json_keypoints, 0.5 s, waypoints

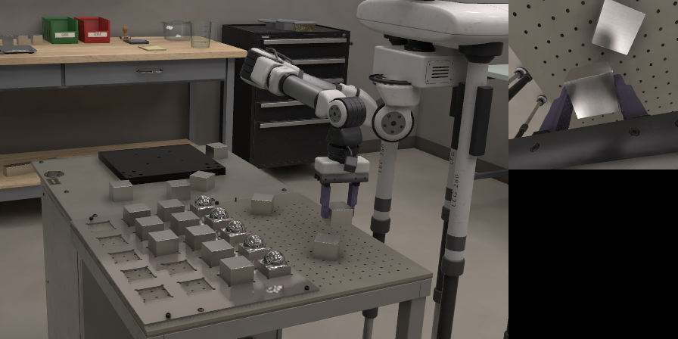R 532 213 77, 2 0 -100, 99 -17 2, 51. Base. Camera 1393 1458 619, -44 -85 -29, -89 45 4
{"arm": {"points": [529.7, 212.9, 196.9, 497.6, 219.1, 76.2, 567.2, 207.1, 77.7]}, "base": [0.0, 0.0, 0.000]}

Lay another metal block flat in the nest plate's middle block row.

{"arm": {"points": [709.8, 207.7, 216.8, 686.6, 203.1, 95.2, 747.9, 199.7, 99.2]}}
